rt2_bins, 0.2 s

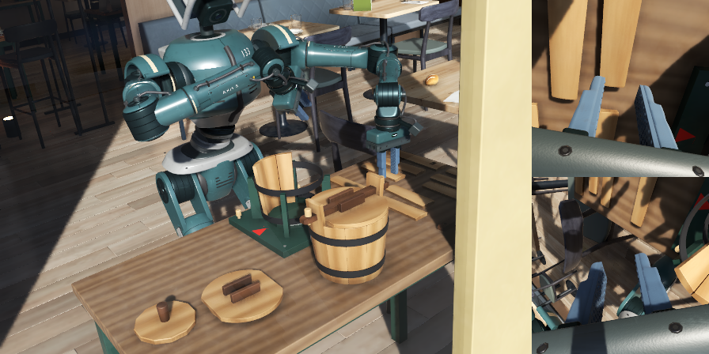R 373 60 295, -22 63 -75, 40 -64 -65, 30. L 500 222 104, 1 -4 -100, -9 -100 4, 31. Base. Camera 1505 -810 756, -77 49 -41, 58 81 -11

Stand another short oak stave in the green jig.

0 137 132 139 148 153 117 186 133 130 115 134 131 141 133 128 128 128
